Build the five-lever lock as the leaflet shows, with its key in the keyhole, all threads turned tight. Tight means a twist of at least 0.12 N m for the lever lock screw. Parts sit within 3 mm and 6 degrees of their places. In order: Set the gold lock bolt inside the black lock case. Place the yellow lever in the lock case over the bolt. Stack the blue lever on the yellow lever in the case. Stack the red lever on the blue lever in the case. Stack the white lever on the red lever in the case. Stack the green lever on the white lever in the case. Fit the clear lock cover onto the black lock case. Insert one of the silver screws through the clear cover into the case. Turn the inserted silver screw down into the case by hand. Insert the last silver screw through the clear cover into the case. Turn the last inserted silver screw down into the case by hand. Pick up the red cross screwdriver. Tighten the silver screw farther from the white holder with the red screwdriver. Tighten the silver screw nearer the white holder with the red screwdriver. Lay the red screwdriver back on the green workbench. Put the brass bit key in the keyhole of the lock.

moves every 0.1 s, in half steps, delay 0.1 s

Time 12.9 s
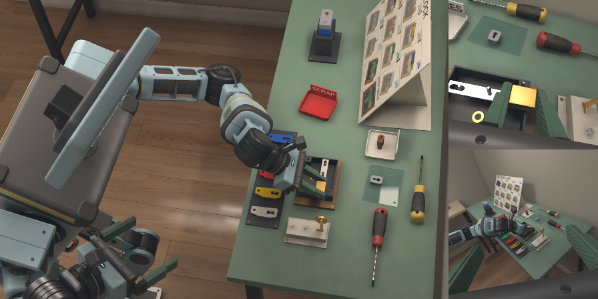C553 R450772410570530565568501427110e390825348 L535864489575564482477500403032e472851570

L500526502
L500514502
L500506502
L500502502
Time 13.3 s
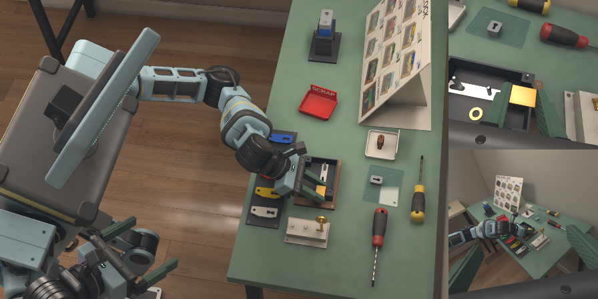C553 R450772410570530565568501427110e390825348 L535868489575564482477500403031e472852570

hold
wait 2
L500500500498500500510
L500500500498500500508
hold
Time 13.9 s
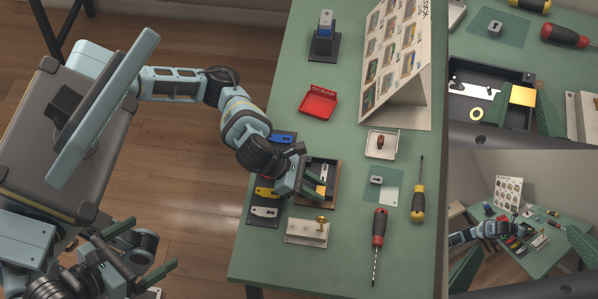C553 R450772410570529565568501427110e390825348 L535868490575564482477499403038e471853571

hold
L500498500
L500492500
L500476500
